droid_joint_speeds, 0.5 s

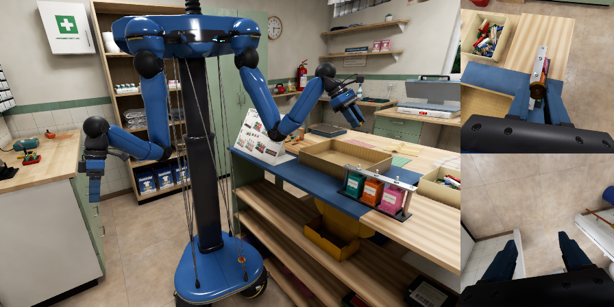R joints 46 -3 134 0 -112 34, 327 -471 181, 22 -23 -95, 96 20 18, 69. L joints 31 21 129 0 -113 159, 502 471 331, 52 31 -80, 24 -95 -21, 26. Torso joints 796. Base. Camera 1099 -271 555, -87 33 -36, 37 93 -5

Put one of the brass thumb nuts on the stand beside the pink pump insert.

[0.00, 0.00, 0.00, 0.00, 0.00, 0.00, 0.27, 0.00, 0.00, 0.00, 0.00, 0.00, 0.00, 1.00, 0.000, 0.113, 0.038, -0.016]
